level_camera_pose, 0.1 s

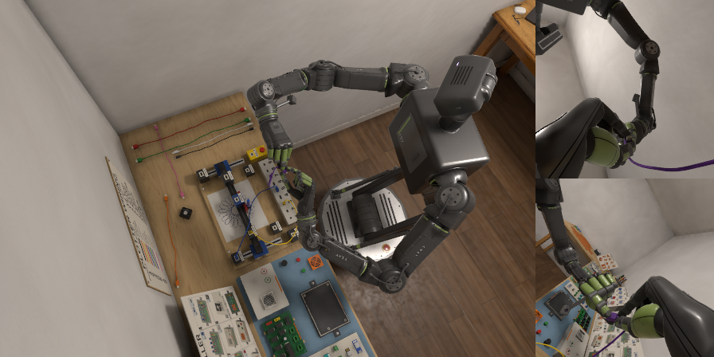R 72 1024 467, 0 79 -62, 48 -54 -69, 0, tips 15 41 125, 16 55 126, 7 44 70, -10 40 62, -21 40 56. L 90 1049 455, -75 -33 57, -66 34 -67, 1, tips 15 -36 124, 16 -57 126, 6 -46 62, -10 -43 56, -22 -42 51. Base. Camera 1424, 3 92 38, 100 -3 0
R518756367500579438548446431000t500500500i500500500m500500500r500500500l500500500 L523762364425467557434534433001t500500500i500500500m500500500r500500500l500500500 B500500500

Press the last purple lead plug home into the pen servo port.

Rt500511496i502487495m500500497r500500498l500501498 L523762364425467557434534433006t500505500i499495500r500501500l501501501
